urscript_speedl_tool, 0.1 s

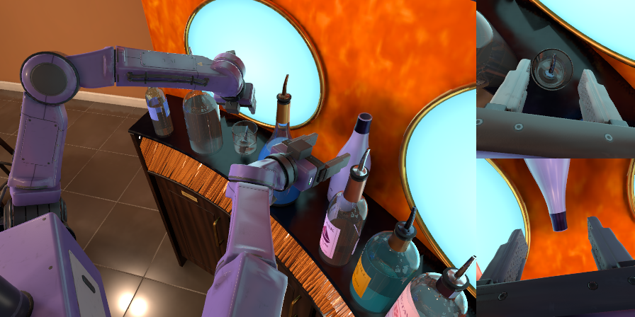R 159 459 487, 77 21 60, -62 0 79, 74. L -21 529 752, 13 82 56, 97 0 -22, 59. Camera 717, -4 70 72, 100 5 0

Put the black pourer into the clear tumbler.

speedl(in_tool([0.000, 0.000, 0.000, 0.00, 0.00, 0.00]), a=5) # right
rq_move(55) # right
speedl(in_tool([0.006, 0.007, -0.030, 0.00, 0.00, 0.00]), a=5) # left
rq_move(94) # left
